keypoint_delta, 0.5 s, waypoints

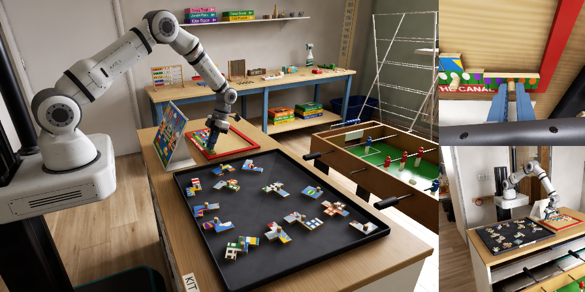R -63 492 1056, -35 91 -21, 53 0 -85, 10. Base. Camera 536, -2 42 91, 100 5 0

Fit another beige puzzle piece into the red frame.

R499507499505501492495501509
